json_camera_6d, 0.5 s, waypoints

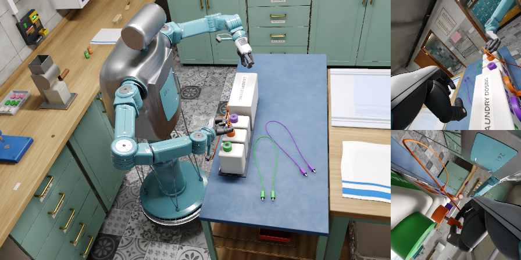R 153 -25 1571, 93 -14 34, -35 -57 74, 4, tips 18 33 106, 18 59 108, 6 46 62. L 239 -283 1712, 26 87 41, -29 -34 90, 14, tips 17 -26 106, 17 -68 107, 6 -44 74. Base. Camera 2158, -15 -70 -69
{"right": {"position": [0.153, -0.025, 1.571], "rotation": [-0.091, 0.810, 0.580, -0.355, -0.570, 0.741], "gripper": 0.004, "thumb": [0.018, 0.033, 0.106], "index": [0.018, 0.059, 0.108], "middle": [0.006, 0.046, 0.062]}, "left": {"position": [0.239, -0.283, 1.712], "rotation": [-0.923, 0.350, -0.163, -0.286, -0.338, 0.897], "gripper": 0.014, "thumb": [0.017, -0.026, 0.106], "index": [0.017, -0.068, 0.107], "middle": [0.006, -0.044, 0.074]}, "base": [0.000, 0.000, 0.000]}

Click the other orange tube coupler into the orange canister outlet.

{"right": {"position": [0.155, -0.021, 1.574], "rotation": [-0.094, 0.811, 0.577, -0.354, -0.569, 0.742], "gripper": 0.000, "thumb": [0.021, 0.056, 0.092], "index": [0.023, 0.036, 0.093], "middle": [0.006, 0.046, 0.061]}, "left": {"position": [0.239, -0.282, 1.712], "rotation": [-0.926, 0.344, -0.157, -0.279, -0.341, 0.898], "gripper": 0.015, "thumb": [0.017, -0.026, 0.106], "index": [0.017, -0.068, 0.107], "middle": [0.006, -0.044, 0.074]}, "base": [0.000, 0.001, 0.000]}
